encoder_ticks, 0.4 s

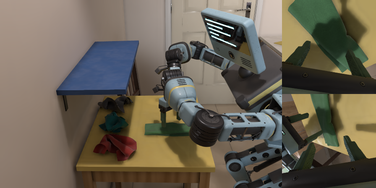R joints 145 46 -86 112 -57 58 -117, 497 -57 121, 0 71 -71, 1 -71 -71, 65. L joints 141 26 -82 101 100 -101 27, 520 90 61, 1 1 -100, -76 -65 -2, 81. Torso joints 175. Base. Camera 561 1156 715, 8 -90 -44, -100 -6 -5
3697,2575,1066,3324,1402,2705,715,65,3647,2347,1120,3193,3189,898,2352,81,175,0,0,2048

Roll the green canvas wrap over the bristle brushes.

3697,2575,1066,3324,1402,2705,715,65,3649,2345,1116,3190,3187,904,2528,75,175,0,0,2048
